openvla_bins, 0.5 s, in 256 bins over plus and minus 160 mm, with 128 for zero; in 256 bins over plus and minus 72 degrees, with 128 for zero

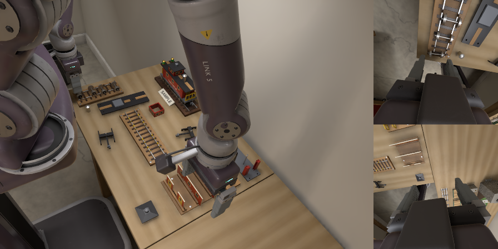R 33 130 568, -10 66 74, 53 67 -52, 94. L -399 -143 1000, -10 66 74, 55 66 -51, 53. Base. Camera 1563, 10 -66 -75

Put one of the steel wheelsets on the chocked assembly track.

128 128 128 128 128 128 255 129 141 145 129 124 124 145 128 128 128
